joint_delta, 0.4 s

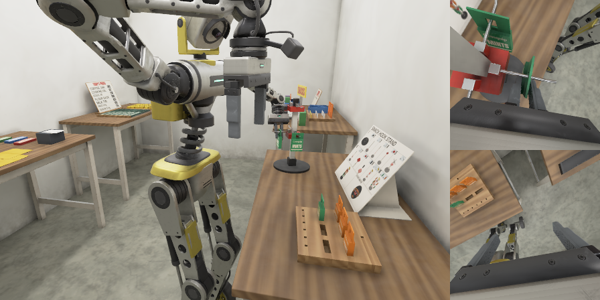R joints -11 123 24 115 124 -85 34, 348 -319 1165, 0 0 -100, 0 -100 0, 110. L joints 85 114 -120 72 134 -72 -122, 148 600 896, 23 -45 -86, -89 -46 1, 16. Torso joints 471. Base. Camera 541 -782 1277, -44 84 -31, 89 46 -1

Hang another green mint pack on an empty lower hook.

L501502498501501501500523 B500500500
